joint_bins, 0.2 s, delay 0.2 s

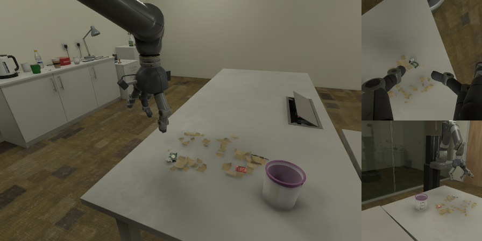R joints 27 32 -11 92 -8 68 -120, 544 -323 163, 2 5 -100, 51 86 5, 62, tips 0 -53 176, 30 125 157, 0 32 161, -30 125 157. Torso joints 677. Camera 45 -650 449, 81 38 -45, 40 -91 -3

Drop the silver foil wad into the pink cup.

133 143 129 123 137 117 136 55 128 136 122 128 128 128 128 126 128 128 128 128 128
